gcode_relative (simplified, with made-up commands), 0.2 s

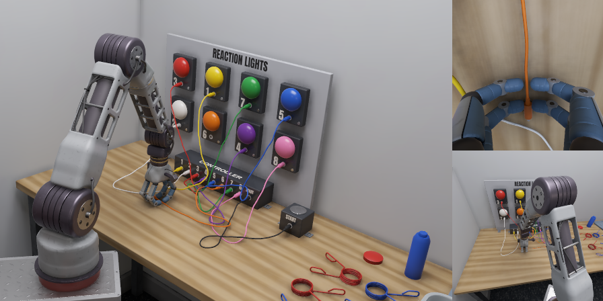R 692 -280 -3, 1 -1 -100, -56 83 -1, 9, tips 18 -13 130, 18 12 130, -18 13 130, -18 -13 131. Base. Camera -925 -73 893, 89 -24 -39, -23 -97 8

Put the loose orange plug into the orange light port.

G91 G1 X0.0 Y0.0 Z0.0 A0.0 B0.0 C0.0 S1.6
M100 (thumb) 0.0 1.1 0.0
M100 (index) 0.0 -4.1 -0.2
M100 (middle) 0.0 3.7 -0.2
M100 (ring) 0.0 -5.1 0.1
